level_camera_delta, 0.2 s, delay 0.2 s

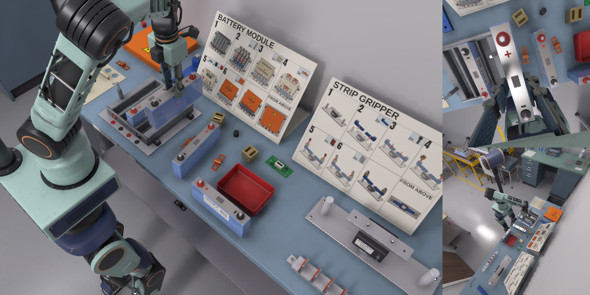R -147 823 849, 0 100 -1, 73 -1 -68, 33. Base. Camera 1914, 0 80 60, 100 0 0

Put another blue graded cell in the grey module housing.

R439515557501500500488 B500500500
